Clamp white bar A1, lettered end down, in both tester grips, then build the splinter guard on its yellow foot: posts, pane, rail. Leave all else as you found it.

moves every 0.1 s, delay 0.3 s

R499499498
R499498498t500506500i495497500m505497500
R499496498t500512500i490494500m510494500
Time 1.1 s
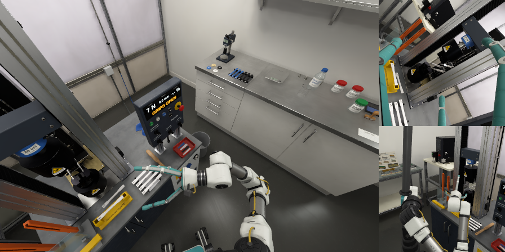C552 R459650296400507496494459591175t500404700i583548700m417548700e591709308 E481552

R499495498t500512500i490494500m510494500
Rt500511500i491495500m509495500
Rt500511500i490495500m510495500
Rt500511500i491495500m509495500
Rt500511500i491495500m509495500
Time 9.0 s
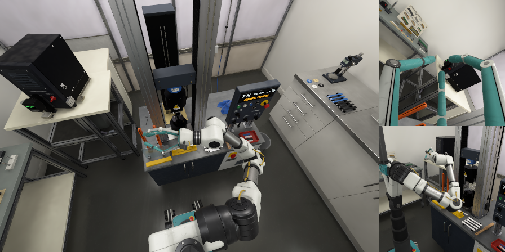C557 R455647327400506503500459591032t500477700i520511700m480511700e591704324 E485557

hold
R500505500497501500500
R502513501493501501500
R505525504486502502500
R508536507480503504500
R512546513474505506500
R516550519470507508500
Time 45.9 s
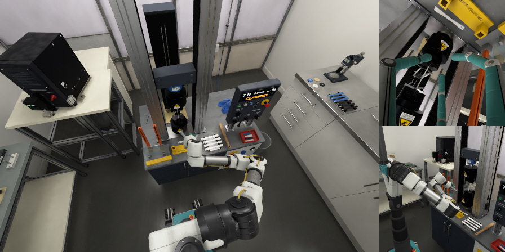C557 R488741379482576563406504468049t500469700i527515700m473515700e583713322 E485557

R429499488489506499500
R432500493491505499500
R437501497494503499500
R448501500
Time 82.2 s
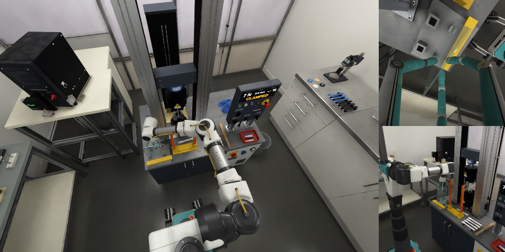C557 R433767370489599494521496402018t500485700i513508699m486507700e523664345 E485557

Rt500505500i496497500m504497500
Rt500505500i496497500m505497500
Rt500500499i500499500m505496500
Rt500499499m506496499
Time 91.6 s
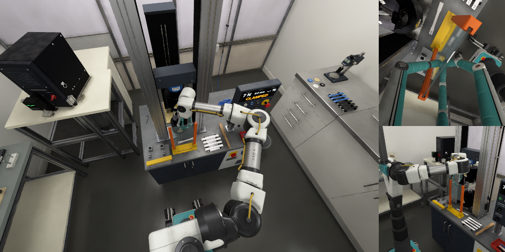C557 R489723388489599494525497403000t500494698i505504698m497504699e576643343 E485557

Rt498530485
Rt498530485
Rt498530486m529475480
Rt499516494i485489493m515487492
Rt500501500i500500501m500500501
R499498499t500499500i501500500m499500500
Rt500499499i501500499m499500499
Rt500499499i501500499m499500499
Rt500498500i502501500m498501500
Rt500492500i507503500m490504500
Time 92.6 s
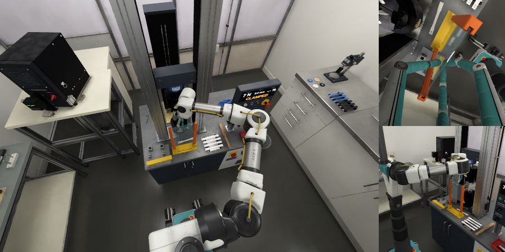C557 R489724388489599494525497403004t500491699i506506699m495506699e576643344 E485557

Rt500492501i507503501m489504500
Rt500496501m493502500
hold
Ri501500500
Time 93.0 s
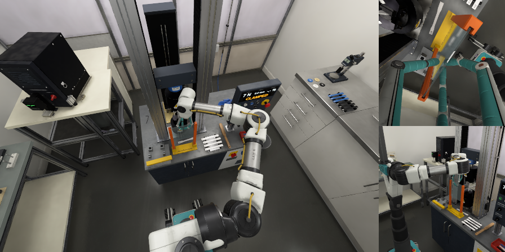C557 R489724388489599494525497403019t500483699i512508699m487509699e576643344 E485557

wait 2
Rt500497500i503501500m498501500
R500494498t500491500i508504500m493504500
R500487498t500486500i512507500m488506500
R499475498t500484500i514508500m486508500
R498466498t500484500i515508500m485508500
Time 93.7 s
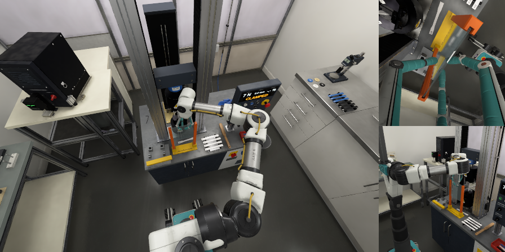C557 R489723388489599494525497403025t500481700i516509699m484510699e576643344 E485557

R492463494500500499500i510506500
R484465489500500498500e488482500
R471474479500499497500e480483502
R460483472501499497500e472483504
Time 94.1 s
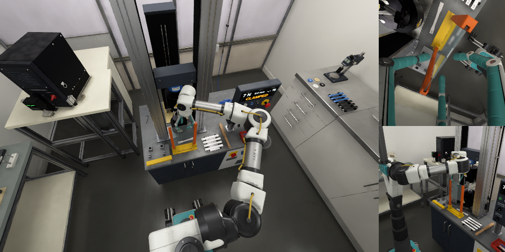C557 R489716388488599495525498403065t500460700i534519700m466519699e576639343 E485557

R450492464502498496500
R444496461502498496500
R442498459502498495500
R442499458502498496500e451492504
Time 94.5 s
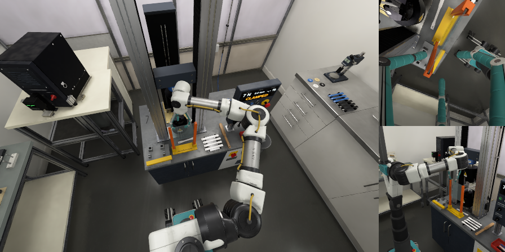C557 R480708381491599495526497403071t500458700i536521700m463521699e567633344 E485557

R444502459502499496500e450493502
R447507462502499497500e452495500
R456519470502499497500
R466533478
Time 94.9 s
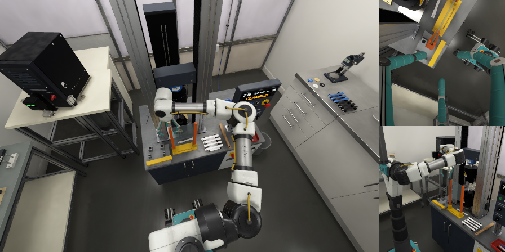C557 R462708368497600497528499404071t500458700i536521700m463521699e551630345 E485557

R478548486
R486559492e485531506
R491565495e487535506
R491567496e488534504
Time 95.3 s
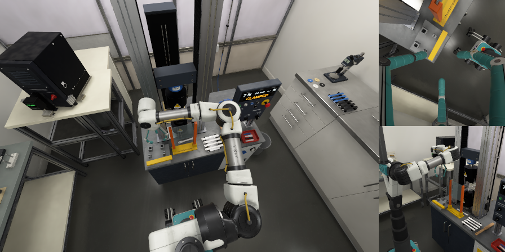C557 R449715359500600500529500404071t500458700i536521700m463521699e539633346 E485557

R491568496
R491568496
R491567496
R491567496e483541499
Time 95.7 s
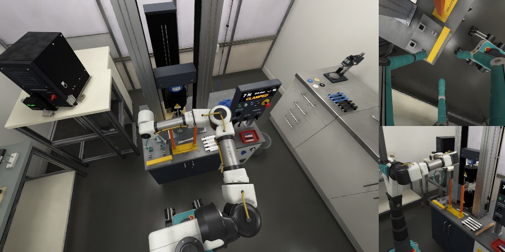C557 R446736358500600499529499404072t500458700i536521700m463521699e534644347 E485557

R491568496e481541497
R492568496501500500500e482540495
R492565496e482541493
R493560497e484539492
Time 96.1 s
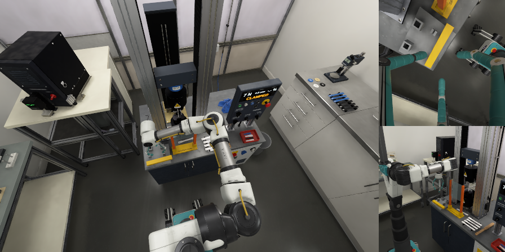C557 R443758357500600499529499404072t500458700i536521700m463521699e529657347 E485557

R494547497e487531492
R496535497
R497519498
hold
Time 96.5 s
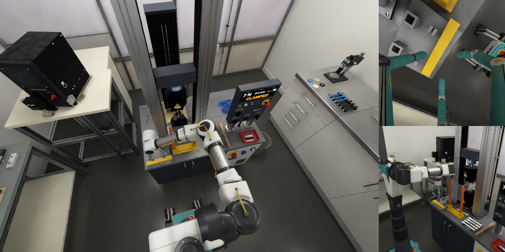C557 R441780356501600499529499404072t500458700i536521700m463521699e523670344 E485557

hold
R499499499
hold
hold
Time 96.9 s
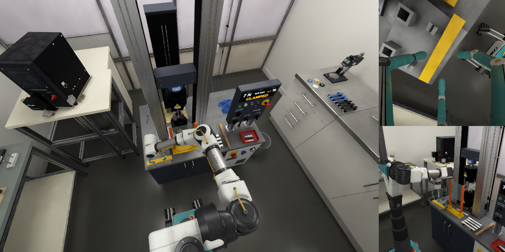C557 R440788356500600500529499404072t500458700i536521700m463521699e522674344 E485557

R499503499
R499508499
R499516499
R499522499
R499527499
R500529499
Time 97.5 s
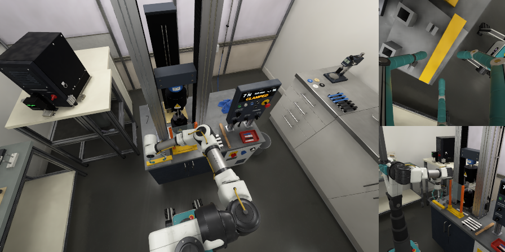C557 R440789356500600500529500404072t500458700i536521700m463521699e521676343 E485557

R500528499
R500525499
R499519499e494511495
R500513499
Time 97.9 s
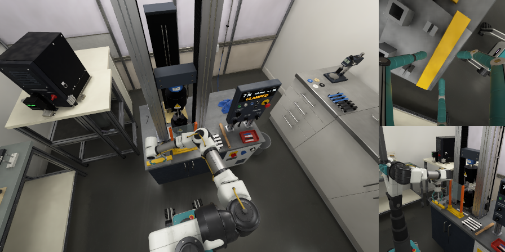C557 R440798356500600499529499404072t500458700i536521700m463521699e519682341 E485557

hold
R500502499
hold
Rt500503500i498498500m502499500
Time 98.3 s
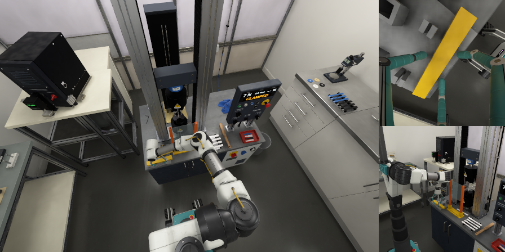C557 R440804356500600500529500404072t500458700i536521700m463521699e518685339 E485557

Rt500509500i493496500m507496500
Rt500512500i490494500m510494500
Rt500512500i489494500m510494500
Rt500505500i491495500m509495500
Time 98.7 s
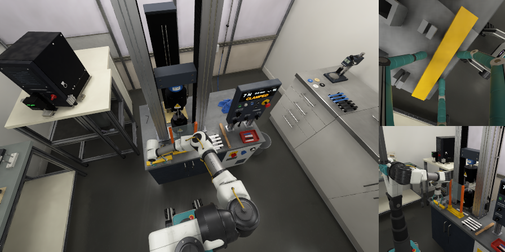C557 R440805356500600500529500404069t500460700i535520700m464520699e518685339 E485557

Rt500500499i495497500m504498500
Rt500499500i501500500m504497500
Rt500507499i496497499m503497499
R499498499t500511498i492494497m506495498
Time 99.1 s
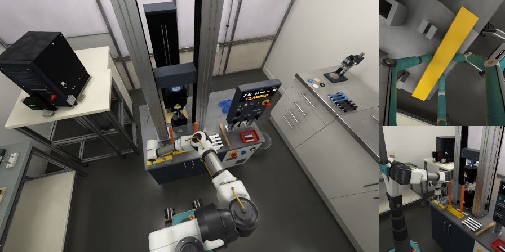C557 R440805356500600500529500404045t500470700i524515700m476515700e518685339 E485557

R499495499t500510498i491494497m508495497
R499490499
R499481499m506494498
R500473499i495493499m504494499
R500468499
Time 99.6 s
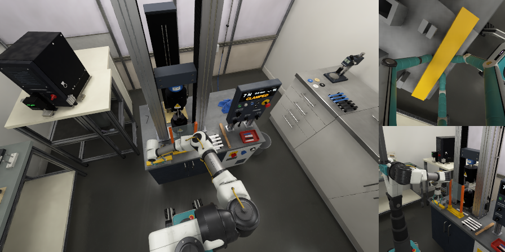C557 R440804356500600500529500404040t500471699i521514699m480514698e518684340 E485557

R500467499500499500500
R500472499
R499479499
R499488499
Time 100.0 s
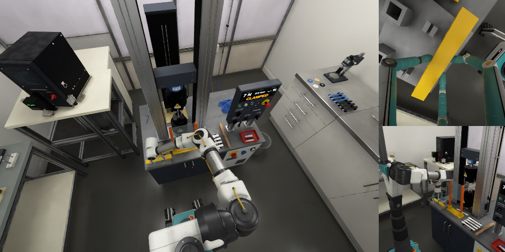C557 R440795356500600500529500404039t500471700i520514699m480514699e520679342 E485557

R499494499
Ri496493498m503493499
hold
hold
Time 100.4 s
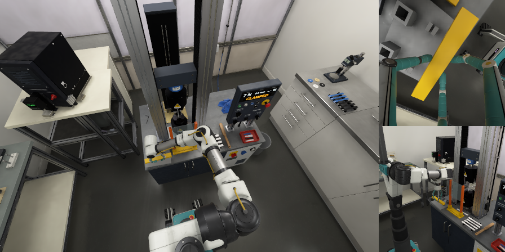C557 R440790356500600500529500404039t500471700i520514699m480514699e522676343 E485557

R499490499e500492501
R499481500i497492499e501486503
R498464501
R498451501500501500500
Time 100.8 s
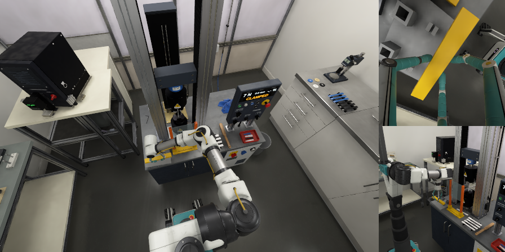C557 R440789356500600500529500404039t500471700i520514699m479513699e521676343 E485557

R497437503
R497431502500501499500e506459505
R496428502
R496428502500501499500t500510498i498493498m502494499
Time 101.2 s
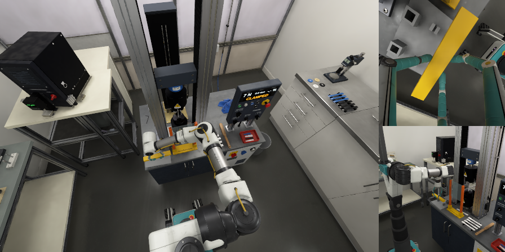C557 R439775357500600500529500404039t500471700i521513700m479513699e524667345 E485557

R496428503500501499500
R497428503e504462499
R496427503500501499500e501461497
R496427502e499462496
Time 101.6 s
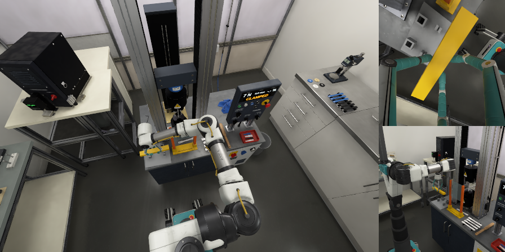C557 R438753358500600500528500404040t500471700i521513699m479513699e526654346 E485557

R497427503e500464495
R500428504e502464494
R505432506
R512437508
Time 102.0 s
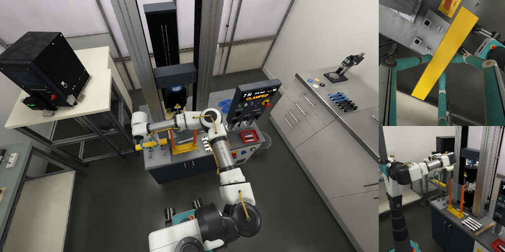C557 R437729359501600500527500404040t500471700i521513699m479513699e527641345 E485557

R525451513
R537466518e533486501
R550483523e543492503
R558493526e550497503
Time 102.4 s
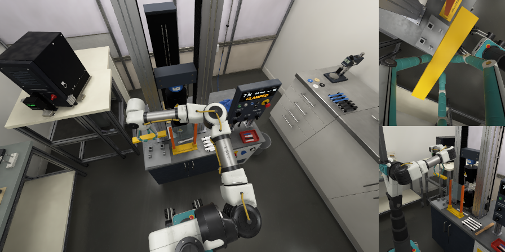C557 R441708363501600500527500404040t500471700i521513699m479513699e531631344 E485557

R563499528
R564502528
R564503528e551507499
R563503527e550506496
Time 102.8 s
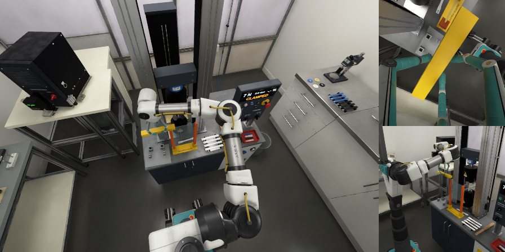C557 R458704371501600500527500404040t500471700i521513699m479513699e546629345 E485557

R558504524
R552506521
R539509515
R527511509
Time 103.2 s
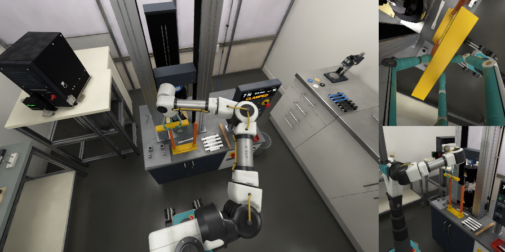C557 R479705381500600500527500404040t500471700i521513699m479513699e563631344 E485557

R514510504
R506509501
R501506499
R499504498
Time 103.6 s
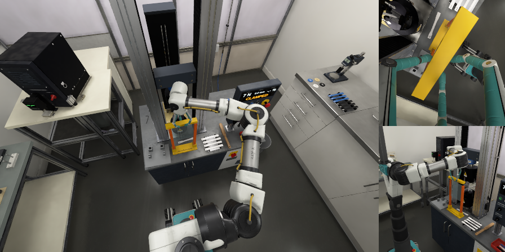C557 R489709385501600500527500404040t500471700i521513699m479513699e570634343 E485557

hold
hold
hold
R499499499500501500500
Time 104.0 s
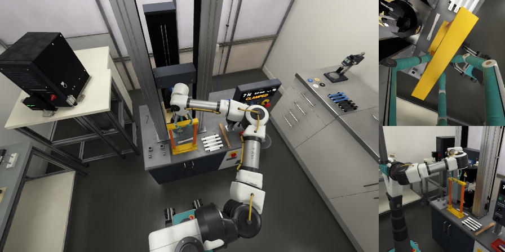C557 R490711386501600500527500404040t500471700i521513699m479513699e571635343 E485557

R499500500500501501500
R499502500
R500503500
R500504499
R499504499
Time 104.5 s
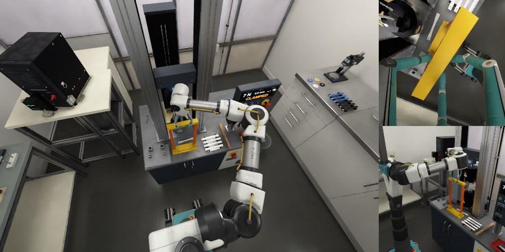C557 R490712386500600500526500403040t500471700i521513699m479513699e571635343 E485557

R499504498e501501500
R499504498e500500500
hold
hold
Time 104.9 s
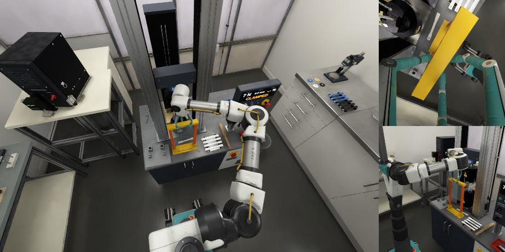C557 R490714386500600500526500403040t500471700i521513699m479513699e571636344 E485557

hold
R499499499
hold
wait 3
R499499498
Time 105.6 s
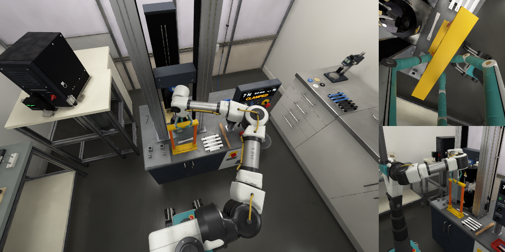C557 R490715386500600500526500403040t500471700i521513699m479513699e571636344 E485557

R499501498
R500502498
R500503498
R500502498500501501500
R499502498
hold
R499500499500500500500
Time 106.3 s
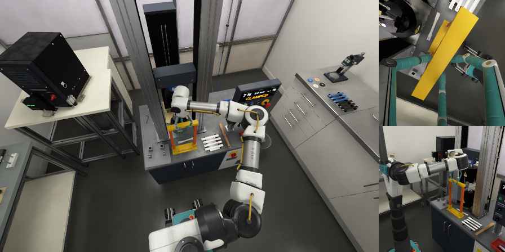C557 R490716386500600500526500403040t500471700i521513699m479513699e572637344 E485557

hold
hold
hold
hold
Rt500508498i499495499m501495499
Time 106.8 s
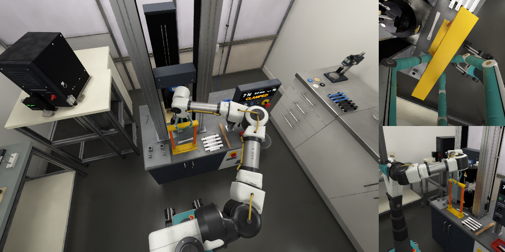C557 R490716386499600500525500403041t500470700i521514699m479514699e572637344 E485557

Rt500503500i500498500m500498500
Rt500499500i501500500m499500500
Rt500499500i501501500m499501500
Rt500498500i502501500m498501500
Rt500498500i503501500m497501500
Rt500495500i507503500m493503500
R499499498t500492499i510505500m490505500
Rt500495499i508504500
Rt500498500m495502500
Rt500499500i503501500m496501500
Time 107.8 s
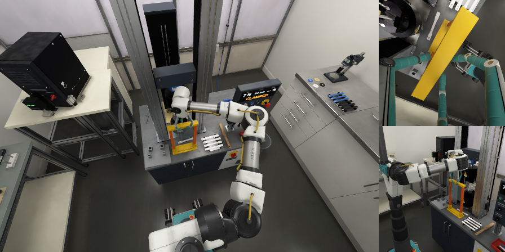C557 R490717386499600500525500403052t500465700i527517699m473516699e572637344 E485557

R499494499t500497500i504502500m496502500
R499489499t500497500
R499480498
R499473496501500500500
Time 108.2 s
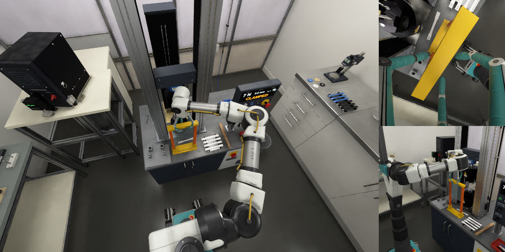C557 R490717386499600500525500403066t500460699i534520699m466520699e572637344 E485557

R497468491505500501500
R495467485508500502500e514482491
R492469476513500503500
R490472469517500504500
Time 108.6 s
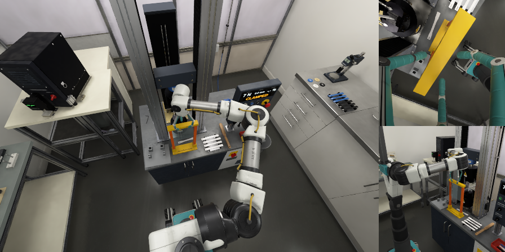C557 R490711386499600500525500403071t500458699i536521699m464521699e572634343 E485557

R489475463520500505500
R488477462521500506500
R488479463521500505500
R488481466520500505500
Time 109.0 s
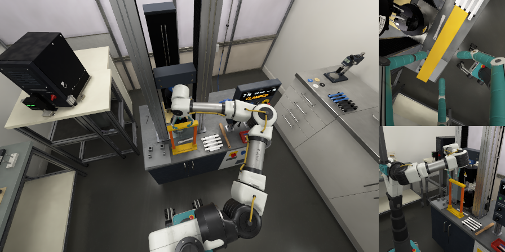C557 R487701379496599515525516405071t500458699i536521699m464521699e579628339 E485557

R490485472515500504500
R493488479511500503500
R496493488
hold
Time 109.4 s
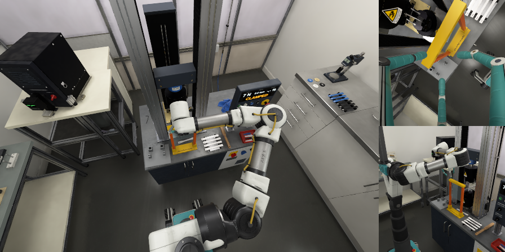C557 R483694370490592539523540411071t500458699i536521699m464521699e582625337 E485557

hold
hold
hold
hold
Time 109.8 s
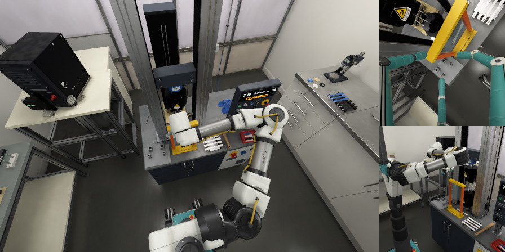C557 R482692367488588545522547414071t500458699i536521699m464521699e582624337 E485557

hold
hold
hold
hold
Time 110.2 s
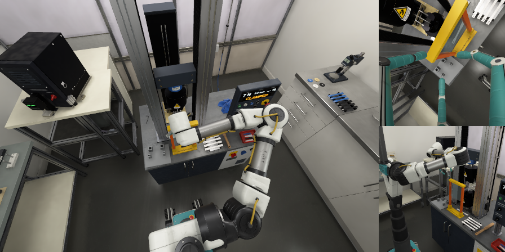C557 R482692366488589545522546414071t500458699i536521699m464521699e582624337 E485557

hold
hold
hold
hold
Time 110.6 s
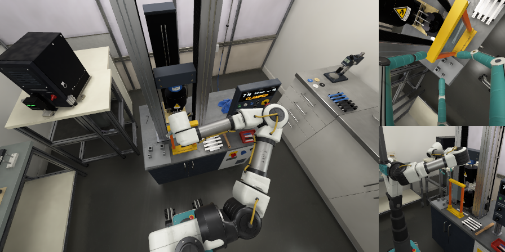C557 R482692366488589545522546414071t500458699i536521699m464521699e582624337 E485557

done
